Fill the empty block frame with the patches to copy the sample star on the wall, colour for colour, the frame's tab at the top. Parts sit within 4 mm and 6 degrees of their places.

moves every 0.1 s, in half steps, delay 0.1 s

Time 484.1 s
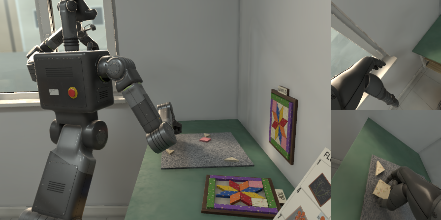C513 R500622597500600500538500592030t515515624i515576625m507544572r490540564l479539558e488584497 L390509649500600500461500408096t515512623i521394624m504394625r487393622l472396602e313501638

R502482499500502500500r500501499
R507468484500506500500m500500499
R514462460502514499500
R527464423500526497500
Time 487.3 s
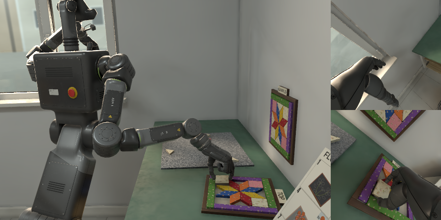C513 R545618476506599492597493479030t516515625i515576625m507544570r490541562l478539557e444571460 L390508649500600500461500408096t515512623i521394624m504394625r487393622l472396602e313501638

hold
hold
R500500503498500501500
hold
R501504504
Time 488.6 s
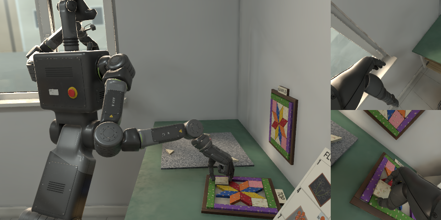C513 R545620477500600497598499479030t515515625i515576625m507544570r490541562l478539557e445570459 L390508649500600500461500408096t515512623i521394624m504394625r487393622l472396602e313501638

hold
hold
hold
R501500502t500502500i500498500
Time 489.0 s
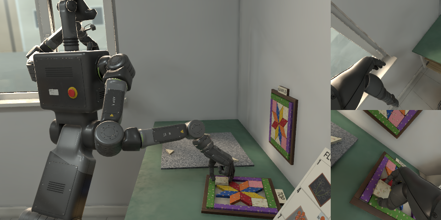C513 R545620477500600499598500479030t515515625i515576625m507544570r490541562l478539557e446569459 L390508649500600500461500408096t515512623i521394624m504394625r487393622l472396602e313501638

Rt499500500i500500501
Rt500499500i500501500
Rt500498500i500502500
R498496501t500498500i500503500
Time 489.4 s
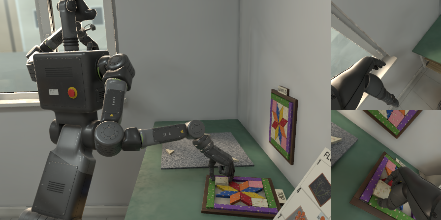C513 R545620477500600499598500479031t515514625i515577626m507544570r490541562l478539557e446569459 L390508649500600500461500408096t515512623i521394624m504394625r487393622l472396602e313501638

R500488503t500497500i500504500
R500472513498496501500t500492500i500510500m500500502r500500501l500500501
R503460529500492500500m500500503r500500502l500500502
R502458568500482500500
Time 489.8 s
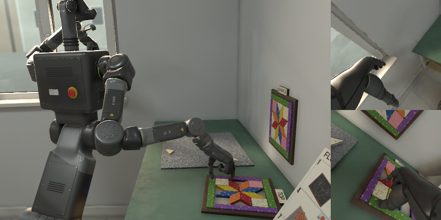C513 R545617478500600499598500480040t515509625i515584626m507544571r490541563l478539557e446569458 L390508649500600500461500408096t515512623i521394624m504394625r487393622l472396602e313501638

R502464607500472500500t500499500i500501500m500500502r500500502
R503472632500464500500l501500501e551502502
R503478640500462500500r500499501
R503486640501462502500
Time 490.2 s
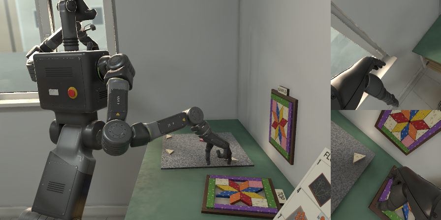C513 R545610501500600499600500502044t515506625i515587626m507544574r490541565l479539559e455569458 L390508649500600500461500408096t515512623i521394624m504394625r487393622l472396602e313501638

R502488638501462502500
R502492638501460502500
R502492641500460500500
R504496637500462500500
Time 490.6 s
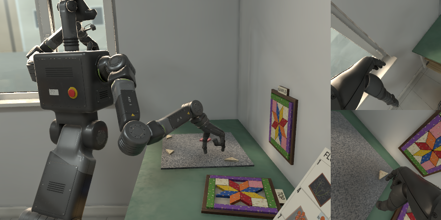C513 R545609528500600499596501528044t515506625i515587626m507544574r490540566l479539559e470572464 L390508649500600500461500408096t515512623i521394624m504394625r487393622l472396602e313501638

R503496640503462500500e589506549
R503498640503462500500e591502554
R502500638501462502500
R502504638500462500500
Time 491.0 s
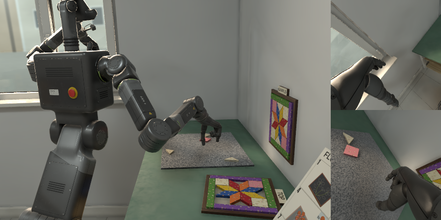C513 R546609551500600499587500549044t515506625i515587626m507544574r490540566l479539559e483572471 L390508649500600500461500408096t515512623i521394624m504394625r487393622l472396602e313501638

R502506638502462499500
R502510638503462500500
R502514635503464500500
R501516615503468500500
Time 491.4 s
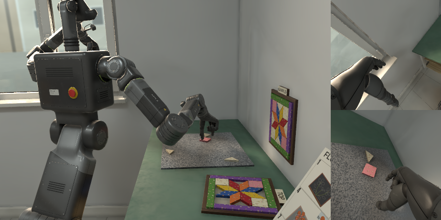C513 R547611578500600499572501569044t515507625i515587626m507544574r490540566l479539559e499572486 L390508649500600500461500408096t515512623i521394624m504394625r487393622l472396602e313501638

R501518592503474500500
R499520565503482500500
R498520545503488500500
R497518525
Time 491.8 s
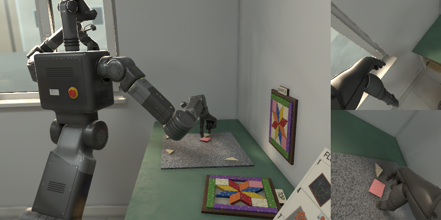C513 R547615594500600499560501580044t515507625i515587626m507544574r490540566l479539559e506573501 L390509649500600500461500408096t515512623i521394624m504394625r487393622l472396602e313501638

R497512513
R498506504500498500500
hold
hold
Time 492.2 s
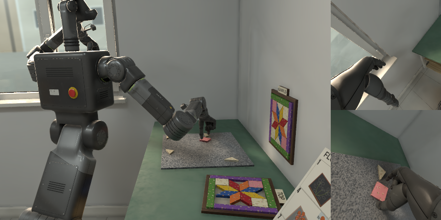C513 R547617597499600499558501581044t515507625i515587626m507544574r490540566l479539559e505574504 L390509649500600500461500408096t515512623i521394624m504394625r487393622l472396602e313501638

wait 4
R497498497
hold
hold
R498498501
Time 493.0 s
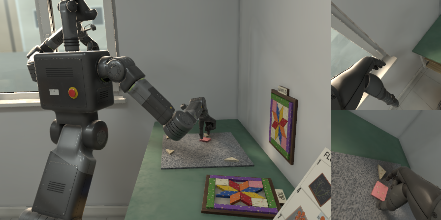C513 R547617597499600500558501581044t515507625i515587626m507544574r490540566l479539559e506574504 L390509649500600500461500408096t515512623i521394624m504394625r487393622l472396602e313501638

hold
R498500501
R500508500502500499500t500502500i500497500
R500516500
R500522500
R500520500t500502500i500497500
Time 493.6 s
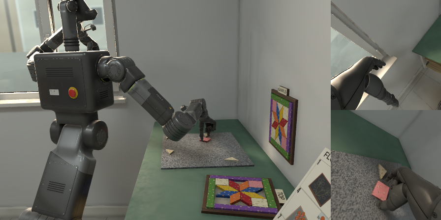C513 R547620597500600500558500581041t515508625i515585626m507544574r490540566l479539559e505575504 L390509649500600500461500408096t515512623i521394624m504394625r487393622l472396602e313501638

hold
Rt500502500i500497500
Rt500502500i500496500
Rt500502500
Rt500503500i500495500
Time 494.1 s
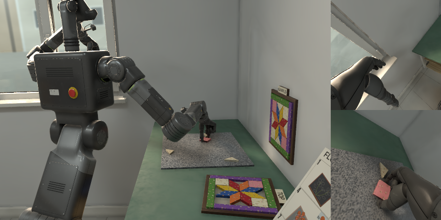C513 R547622597500600500558500581037t515510625i515581626m507544574r490540566l479539559e504576504 L390509649500600500461500408096t515512623i521394624m504394625r487393622l472396602e313501638

Ri500494500
Rt500503500i500494500
Rt500503500i500493500
Rt500500499i500497499
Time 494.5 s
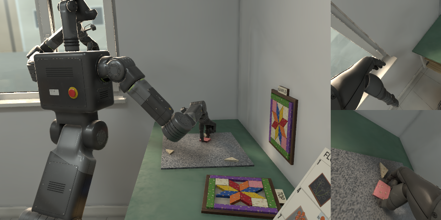C513 R547622597500600500558500581032t515512625i515575626m507544574r490540566l479539559e504576504 L390509649500600500461500408096t515512623i521394624m504394625r487393622l472396602e313501638

Rt500503499i500496499m500500499r500500499l500500499
Rm500500498r500501498
Rt501505500i501496500m500500497l500500498
R498492501r500501498
R497482497
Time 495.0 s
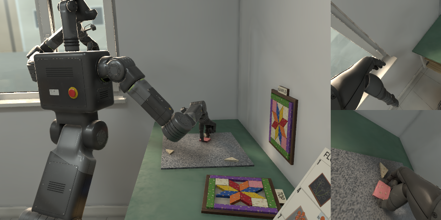C513 R547622597500600500558500581031t515512624i515573626m507544571r490541564l479539558e504576504 L390509649500600500461500408096t515512623i521394624m504394625r487393622l472396602e313501638

R499470483502504499500
R497464458502510499500
R494464420503518500500
R493470387501524502500
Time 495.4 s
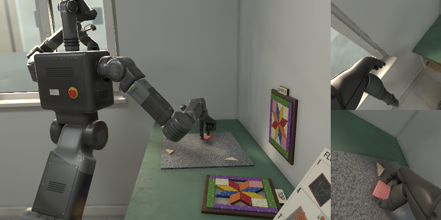C513 R547616592501600501562499579031t515513624i515573626m507544571r490541563l479539557e504574500 L390509649500600500461500408096t515512623i521394624m504394625r487393622l472396602e313501638

R491476365501530502500
R491480363502532499500
R491486363502532499500
R491490363501530502500
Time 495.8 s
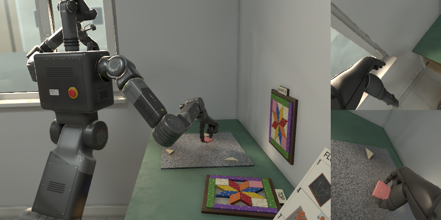C513 R545612567501600503576497565031t515513624i515573626m507544571r490541563l479539557e496571481 L390508649500600500461500408096t515512623i521394624m504394625r487393622l472396602e313501638

R491492363501530502500
R491492360500532500500
R491494360502532499500
R491496363502532499500
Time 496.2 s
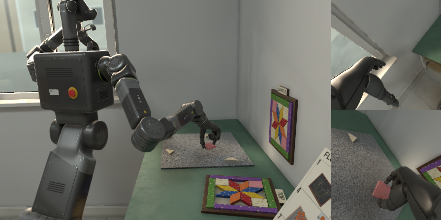C513 R544610540501600504587497548031t515513624i515573626m507544571r490541563l479539557e478569464 L390508649500600500461500408096t515512623i521394624m504394625r487393622l472396602e313501638

R492498364502530499500e397486463
R492498364500530500500e394498481
R491500363500532500500e395514501
R491500365502532499500e406510505
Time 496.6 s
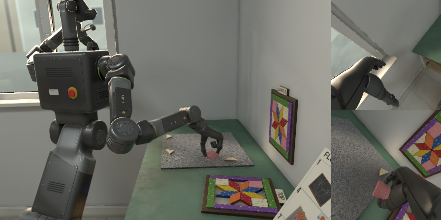C513 R542610510503600506596495527031t515513624i515573626m507544571r490541563l479539557e452567457 L390508649500600500461500408096t515512623i521394624m504394625r487393622l472396602e313501638

R491502365502532499500e421494498
R491504363502530499500
R492506364502530499500
R492508364500532497500
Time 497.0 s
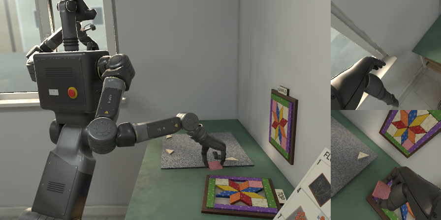C513 R540611486505600507599494509031t515513624i515573626m507544571r490541563l479539557e441566456 L390508649500600500461500408096t515512623i521394624m504394625r487393622l472396602e313501638

R492510367500532497500e463492502
R490514368499530498500e470510514
R491516385500526500500e483514514
R495518411500522500500
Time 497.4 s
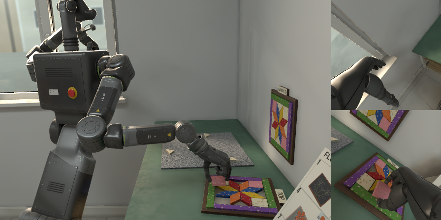C513 R539613460508600506599493488031t515513624i515573626m507544571r490541563l479539557e434564456 L390508649500600500461500408096t515512623i521394624m504394625r487393622l472396602e313501638

R496518436500516500500
R499518457499510498500
R498516476499506498500
R500514490
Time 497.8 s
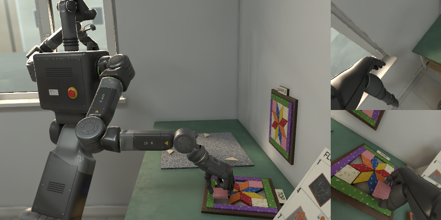C513 R538617448509599506597493479031t515513624i515573626m507544571r490541563l479539557e433565457 L390508649500600500461500408096t515512623i521394624m504394625r487393622l472396602e313501638

hold
R500502500
hold
hold
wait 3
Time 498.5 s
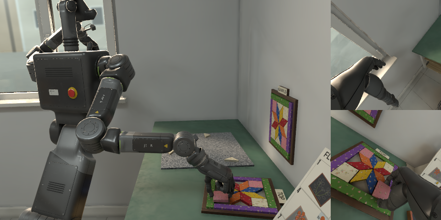C513 R538618447509599505597492478031t515513624i515573626m507544571r490541563l479539557e433565457 L390508649500600500461500408096t515512623i521394624m504394625r487393622l472396602e313501638

R501498504
hold
R501498504
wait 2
R504498502
R506500501499498498500
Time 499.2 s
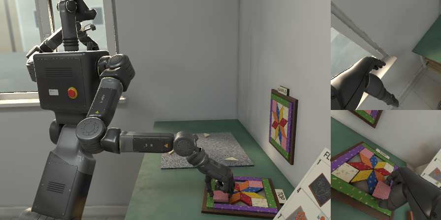C513 R538618447509599505597492478031t515513624i515573626m507544571r490541563l479539557e433565457 L390508649500600500461500408096t515512623i521394624m504394625r487393622l472396602e313501638

R506504501
R503508500
R500504500
hold
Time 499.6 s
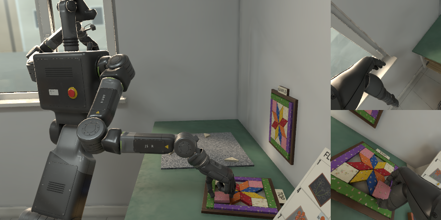C513 R539619447509599505597492479031t515513624i515573626m507544571r490541563l479539557e434566457 L390508649500600500461500408096t515512623i521394624m504394625r487393622l472396602e313501638

R498498501498500504500
R500500503494500508500
R504502505492500512500
R504502505492500512500
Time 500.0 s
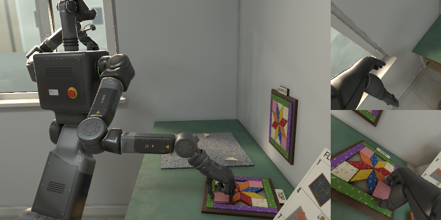C513 R539620447507600503598494479031t515513624i515573626m507544571r490541563l479539557e434566457 L390508649500600500461500408096t515512623i521394624m504394625r487393622l472396602e313501638

R504500505495498509500
hold
hold
R498498501498500501500
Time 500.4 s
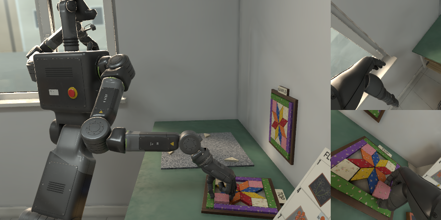C513 R539620447501600500598499480031t515513624i515573626m507544571r490541563l479539557e437565456 L390508649500600500461500408096t515512623i521394624m504394625r487393622l472396602e313501638

R500498500498500504500
hold
hold
hold
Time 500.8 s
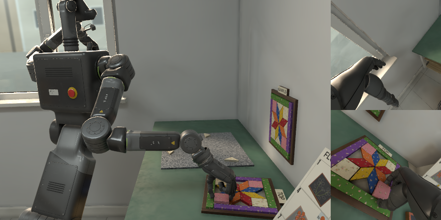C513 R539620447499600499598500480031t515513624i516573626m507544571r490541563l479539557e438564456 L390508649500600500461500408096t515512623i521394624m504394625r487393622l472396602e313501638

hold
Rt500502500i500498500
R500500503t500499500i500499500
Ri500501500
Rt500498500i500502500
R500496503t500498500i500503500
R500488503t500497500i500504500
